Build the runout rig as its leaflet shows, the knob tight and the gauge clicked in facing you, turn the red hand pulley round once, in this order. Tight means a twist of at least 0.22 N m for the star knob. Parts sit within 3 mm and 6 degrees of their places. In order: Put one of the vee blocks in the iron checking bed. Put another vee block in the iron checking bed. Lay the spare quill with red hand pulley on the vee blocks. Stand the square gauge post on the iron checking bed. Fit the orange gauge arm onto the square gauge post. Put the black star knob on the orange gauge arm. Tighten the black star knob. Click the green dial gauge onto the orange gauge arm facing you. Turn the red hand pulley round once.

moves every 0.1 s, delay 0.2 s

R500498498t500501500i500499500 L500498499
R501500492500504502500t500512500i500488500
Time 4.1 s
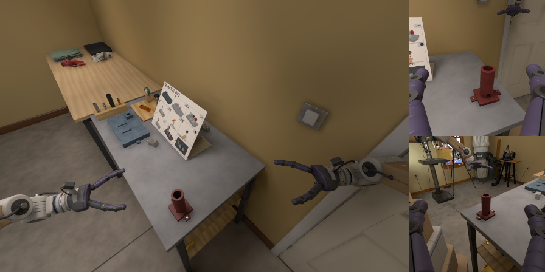C544 R566620323400507497498508600126t500426646i500574647e617571277 L430635325594507534534495406126t500575646i500426647e378584257 E501544

R504502483500509505500
R506503477499514507500t500510499i500489499 L501498498
R508502477498518506500t500507499i500490499
R508501478497519505500t500506500i500489500
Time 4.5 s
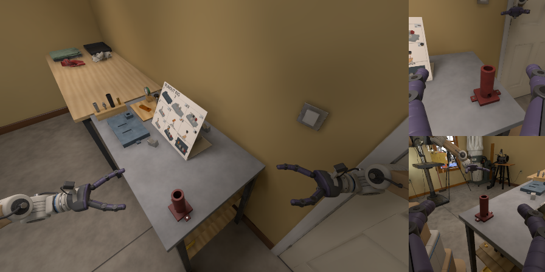C544 R567621319400503505505508600109t500437646i500562647e621573271 L430635325594507534534495406126t500575646i500426647e378584257 E501544

R504500484497520502500t500506500i500488500e512523432
R497499493496521498500t500506500i500488500e505520433 L500499499
R493498501495523496500t500507500i500488500e499516438
R487498508495525493500t500508500i500488500e491516445
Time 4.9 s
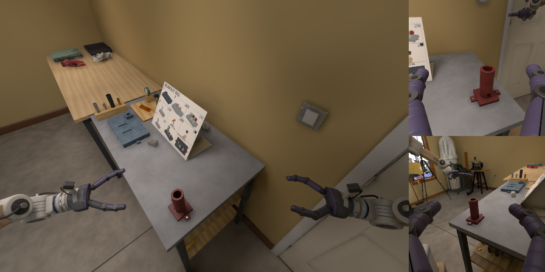C544 R568622313405500531531513594088t500445646i500550647e628582247 L430634325594507534534495406126t500575646i500426647e377584257 E501544

R481497514496528489500t500508500i500489500e485517452
R476496520496531486500t500508500i500495500e479520462
R475495523496531486500t500508500i500496500
R477494525495532487500t500508500
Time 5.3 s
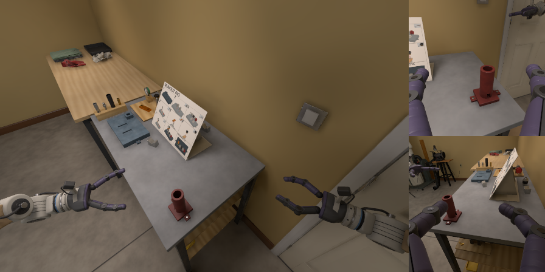C544 R563622318422514561563513577065t500454646i500536647e626588224 L430634325594507534534495406126t500575646i500426647e378584258 E501544

R481493524495531487500t500501500i500496500
R490491523493531488500t500509499i500483497
R500488520490531490500t500502500i500499500
R516486514485529494500t500512498i500488497
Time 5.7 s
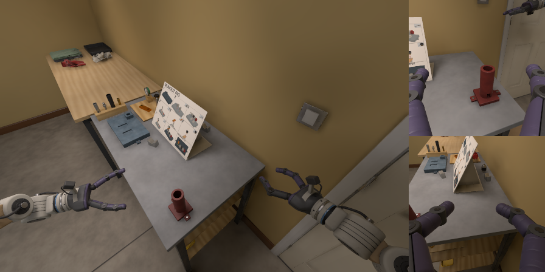C544 R556621329459531586590502543055t500461646i500533647e613600218 L430635325594507534534495406126t500575646i500426647e378584258 E501544

R532483508481526497500t500501500i500508501
R542481504480521500500e450514536
R549481501479517501500e438510544
R544485499482512501500e451503545
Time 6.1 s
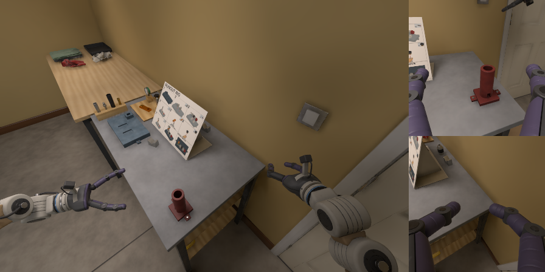C544 R566616335496552585600499506041t500469645i500527646e590611223 L430635325594507534534495406126t500575646i500426647e378584258 E501544

R533488499486508501500e485496541
R520492500492505501500e508496527
R510495501
R503497500
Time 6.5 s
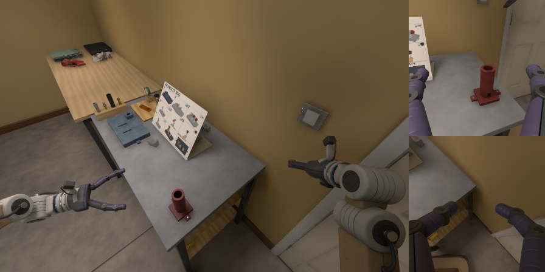C544 R582611334507570572600500491049t500467646i500533646e571614238 L430635325594507534534495406126t500575646i500426647e378584257 E501544

hold
hold
B500498504
B501495511
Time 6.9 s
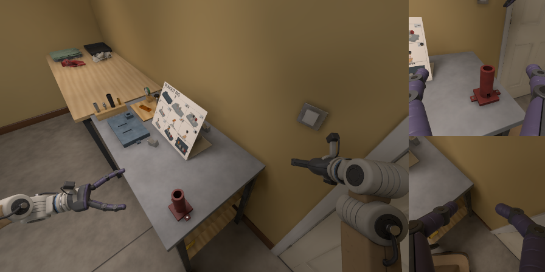C544 R582611334507571570599500490049t500467646i500533646e572613241 L430635325594507534534495406126t500575646i500426647e378584257 E501544

B501491521
B502486531
R502499499500500500500 B502482541
B503478550
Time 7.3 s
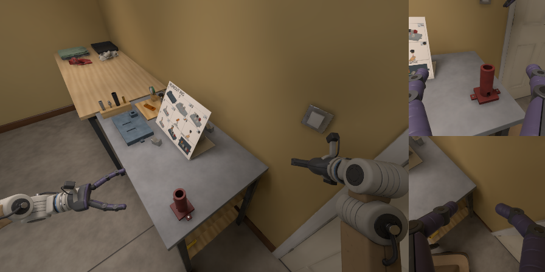C544 R583611334507571570599500490049t500467646i500533646e572613240 L430635325594507534534495406126t500575646i500426647e378584259 E501544

B504474558
B505470566
B506468572
B506465578
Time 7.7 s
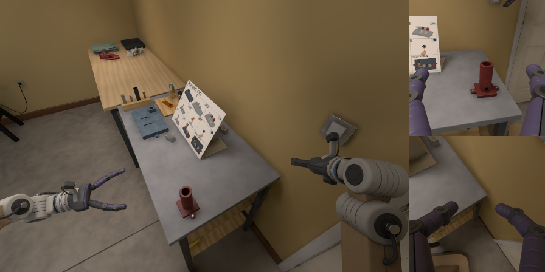C544 R583611334507571570599500490049t500467646i500533646e572613240 L430635325594507534534495406126t500575646i500426647e378584260 E501544

B506463582
B506463584
B507462587
B507462586
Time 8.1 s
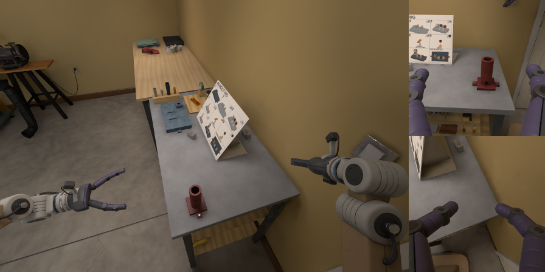C544 R583611334507571570599500490049t500467646i500533646e571613239 L430635325594507534534495406126t500575646i500426647e377584261 E501544

B507462586
B507462584
B507464581
B506466575
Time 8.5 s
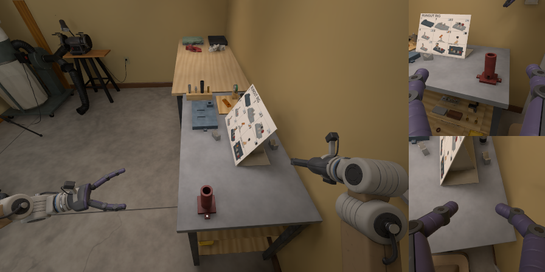C544 R582611334507571570599500490049t500467646i500533646e571613239 L430635325594507534534495406126t500575646i500426647e377584262 E501544

B505469570
B504471564
B504476555
B503479548
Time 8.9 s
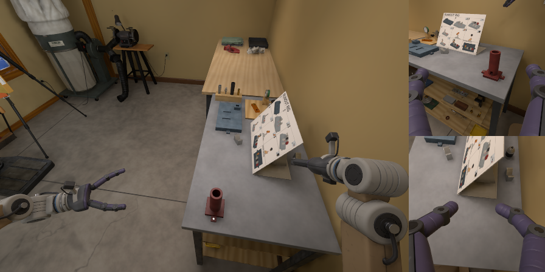C544 R582611334507571570599500490049t500467646i500533646e572613240 L430635325594507534534495406126t500575646i500426647e377584260 E501544

B502484537
B502487527
B501492517
B500496508
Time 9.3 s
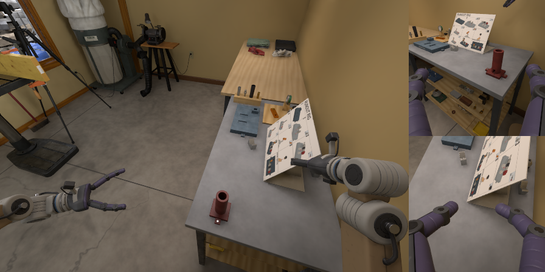C544 R582611334507571570599500490049t500467646i500533646e572613241 L430635325594507534534495406126t500575646i500426647e378584257 E501544

hold
hold
hold
hold
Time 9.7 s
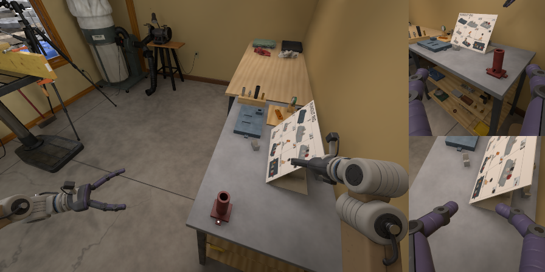C544 R582611334507571570599500490049t500467646i500533646e573613241 L430635325594507534534495406126t500575646i500426647e378584257 E501544

hold
R502500499 L501499499
R501504498e503505501 L501504498e502506502
R501510498e505511501 L501509498e502513503
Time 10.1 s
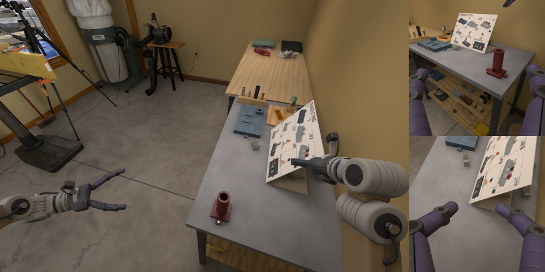C544 R582611334507571570599500490049t500467646i500533646e573613241 L430635325594507534534495406126t500575646i500426647e378584257 E501544

R501517499e505518502 L502516499e502520503
R501521499e503521501 L501520499e503522505
R501526499e503523498 L501525499e506525507
R501528499e502523497 L501526499e507526508
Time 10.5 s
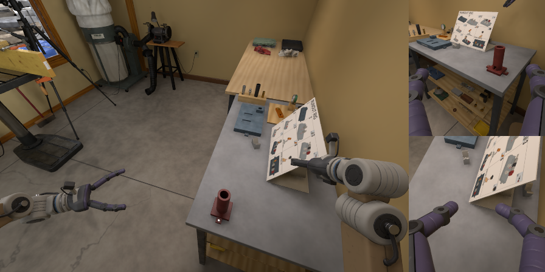C544 R582611334507571570599500490049t500467646i500533646e574612241 L430635325594507534534495406126t500575646i500426647e379583258 E501544

R501524499e502522499 L502524499e504524505
R501521499e502522501 L502521499e502523504
R501521498e502522501 L501520498e502523503
R502522499e502523501 L501521499e502523503
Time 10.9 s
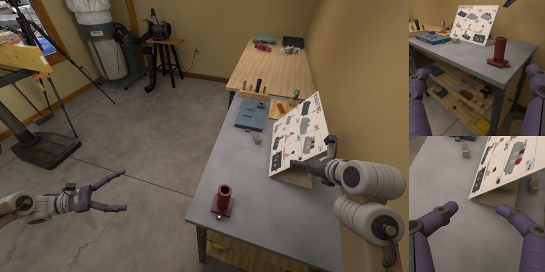C544 R582613334507571570599500490049t500467646i500533646e575612240 L430637325594507534534495406126t500575646i500426647e380584260 E501544

R502520499e502522502 L501520499e501522502
R501520499e502521502 L501520499e501522502
R501520499e502521501 L501520499e501522503
R501521499e502521501 L501520499e502522503
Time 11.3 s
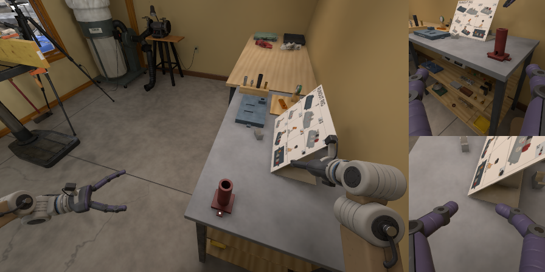C544 R583613334507571570599500490049t500467646i500533646e575613240 L430636325594507534534495406126t500575646i500426647e381585261 E501544

R501521499e501522502 L501519498e502522503
R501522499e501522501 L501520498e501523503
R501520499e502522502 L501520499e501522502
R501520499e502522502 L501520499e501522502
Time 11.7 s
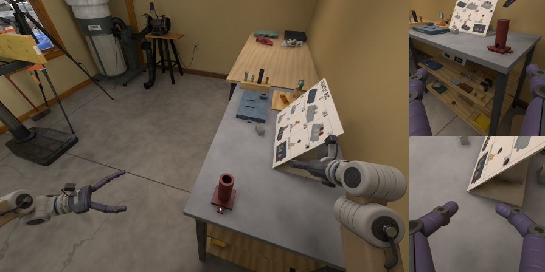C544 R582613334507571570599500490049t500467646i500533646e576612239 L430636324594507534534495406126t500575646i500426647e381584261 E501544

R501520499e502522502 L501519499e501522502
R501519499e503521503 L501518499e500522502
R501515499e505521505 L501514499e498521499
R501509499e505515505 L501508499e498515499
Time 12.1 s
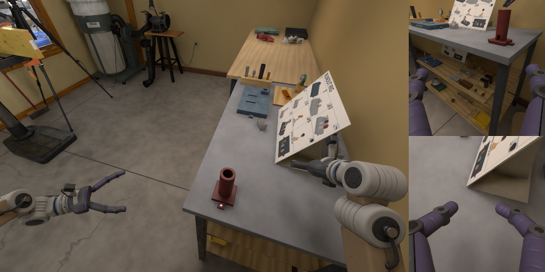C544 R582612333507571570599500490049t500467646i500533646e577613239 L430636324594507534534495406126t500575646i500426647e381585261 E501544

Le500507501
hold
hold
R503500498
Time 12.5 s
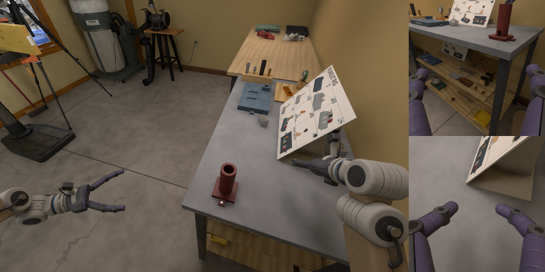C544 R582610333507571570599500490049t500467646i500533646e579613240 L430634324594507534534495406126t500575646i500426647e380585260 E501544

R512501496500503500500
R524501494499506500500
R539502492498509501500
R550502490498511501500
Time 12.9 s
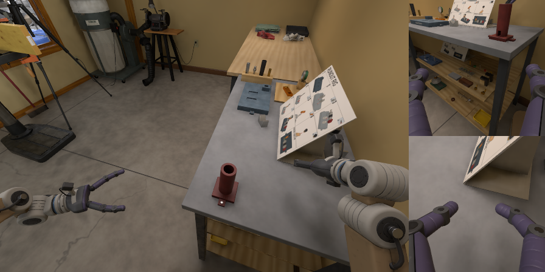C544 R585611332509571570599500487049t500467646i500533646e578613240 L430634324594507534534495406126t500575646i500426647e381585260 E501544

R554503490498512501500
R555503492498512500500
R554505499498510500500
R552506507498508499500
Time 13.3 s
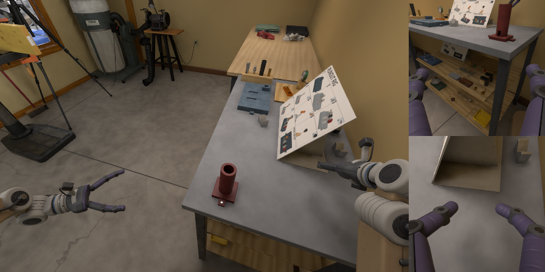C544 R605612329517573566596501473049t500467646i500533646e577613241 L430634324594507534534495406126t500575646i500426647e381585260 E501544

R544507517
R537507524499503499500
R529507529500500500500
R525507532500499499500
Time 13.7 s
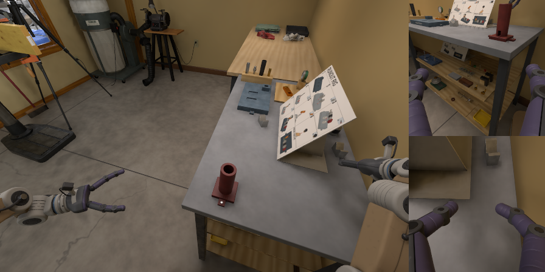C544 R623615333523574563594501465049t500467646i500533646e576610252 L430634324594507534534495406126t500575646i500426647e381585260 E501544

R523508534500498499500
R522508533500498499500
R519506531501497499500
R515504524
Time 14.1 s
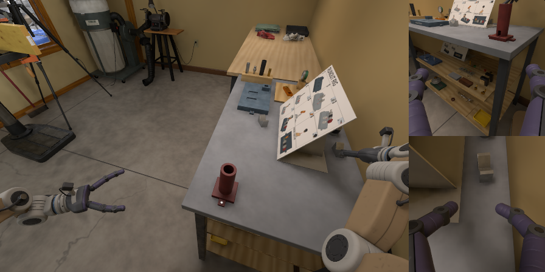C544 R634619346522575563594501467049t500467646i500533646e576604266 L430634324594507534534495406126t500575646i500426647e381585260 E501544

R509501514
R504499505500500500500
R501498500
hold
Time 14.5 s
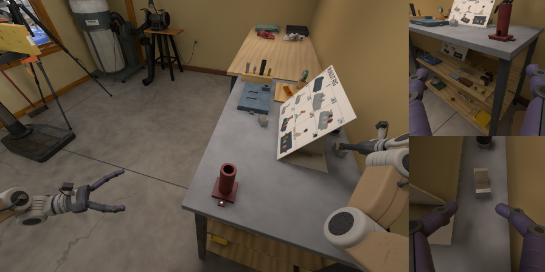C544 R638621355521574564595500469049t500467646i500533646e578597274 L430634324594507534534495406126t500575646i500426647e380585260 E501544

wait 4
R501498498
hold
hold
R500499499
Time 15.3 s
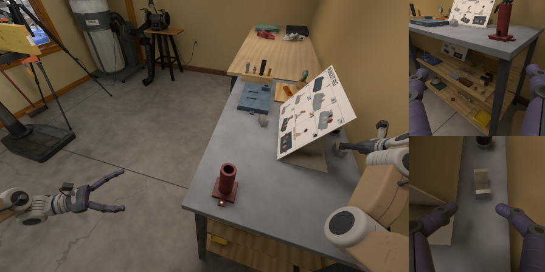C544 R639620355520575563595500469049t500467646i500533646e579597275 L430634324594507534534495406126t500575646i500426647e380585260 E501544

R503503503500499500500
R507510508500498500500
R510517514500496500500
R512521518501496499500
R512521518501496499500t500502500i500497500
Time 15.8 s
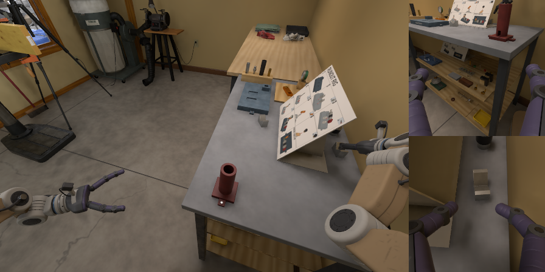C544 R640622356520575563595500470049t500467646i500533646e579596276 L430634324594507534534495406126t500575646i500426647e380585260 E501544

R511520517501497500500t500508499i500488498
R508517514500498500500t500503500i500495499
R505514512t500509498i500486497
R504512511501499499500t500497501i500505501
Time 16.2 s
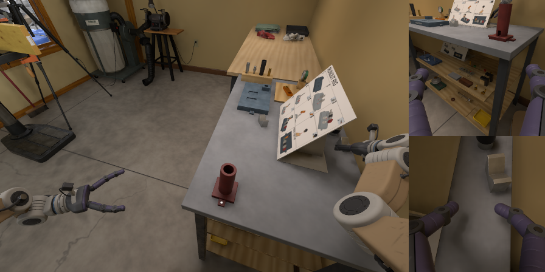C544 R644631364516574565597500476044t500469645i500529646e584591280 L430634324594507534534495406126t500575646i500426647e380585260 E501544

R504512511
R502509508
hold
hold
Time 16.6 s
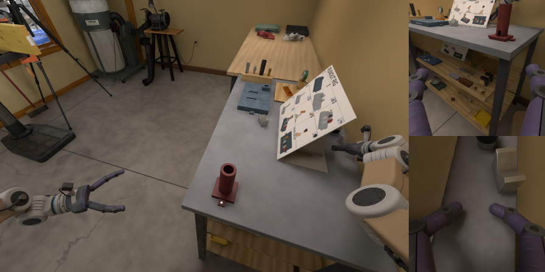C544 R646637369516574565597500477039t500471646i500527646e590587282 L430634324594507534534495406126t500575646i500426647e380585260 E501544

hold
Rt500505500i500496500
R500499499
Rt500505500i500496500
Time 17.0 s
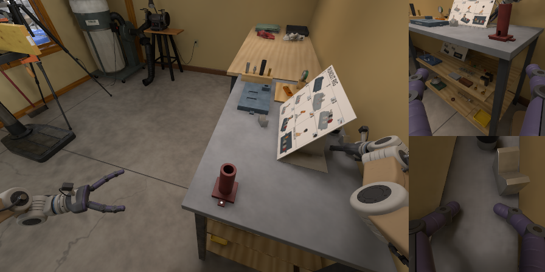C544 R646639370516574565597499477044t500469646i500530646e591586283 L430634324594507534534495406126t500575646i500426647e380585260 E501544

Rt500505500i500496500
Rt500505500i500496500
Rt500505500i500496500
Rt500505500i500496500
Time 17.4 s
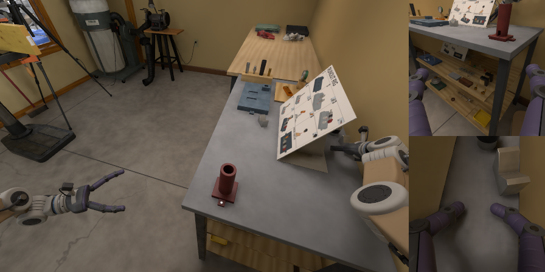C544 R646639371516574565597499477034t500475646i500526646e591586283 L430634324594507534534495406126t500575646i500426647e380585260 E501544

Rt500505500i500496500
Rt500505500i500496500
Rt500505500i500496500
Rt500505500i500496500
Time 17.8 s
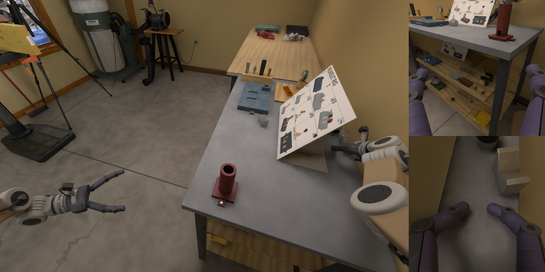C544 R646639371516574565597499477021t500483646i500520646e591586283 L430634324594507534534495406126t500575646i500426647e380585260 E501544

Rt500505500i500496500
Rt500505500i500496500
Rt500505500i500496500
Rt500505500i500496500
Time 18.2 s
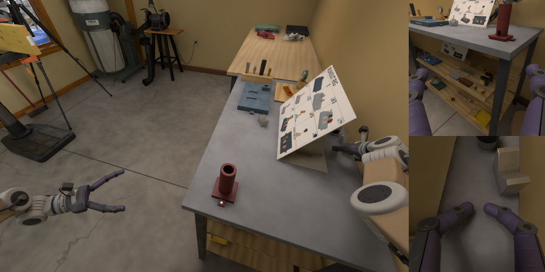C544 R646639371516574565597499477011t500489646i500516646e591586283 L430634324594507534534495406126t500575646i500426647e380585260 E501544

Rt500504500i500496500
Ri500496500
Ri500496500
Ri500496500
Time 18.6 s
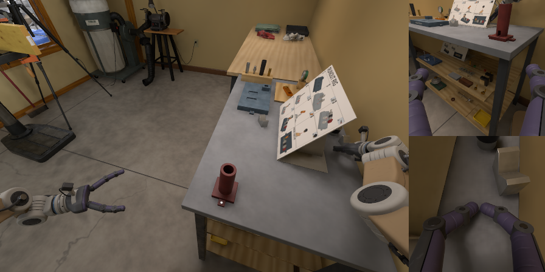C544 R646639371516574565597499477000t500495646i500511646e591586283 L430634324594507534534495406126t500575646i500426647e380585260 E501544

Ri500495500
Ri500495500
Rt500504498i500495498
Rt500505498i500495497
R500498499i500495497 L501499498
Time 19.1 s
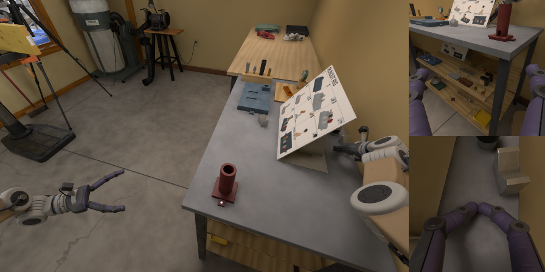C544 R646639371516574565597499477000t500494646i500508647e591586283 L430634324594507534534495406126t500575646i500426647e380585260 E501544

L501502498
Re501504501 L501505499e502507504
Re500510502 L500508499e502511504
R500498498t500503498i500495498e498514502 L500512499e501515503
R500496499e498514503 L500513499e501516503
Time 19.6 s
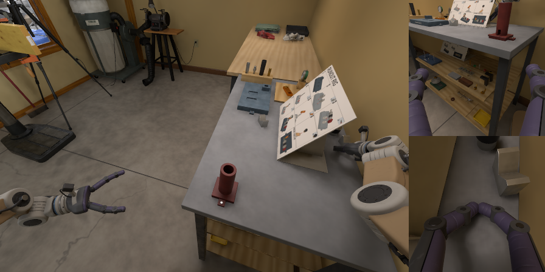C544 R647638371516574566597499477000t500495646i500508647e591586283 L430635323594507534534495406126t500575646i500426647e381585260 E501544

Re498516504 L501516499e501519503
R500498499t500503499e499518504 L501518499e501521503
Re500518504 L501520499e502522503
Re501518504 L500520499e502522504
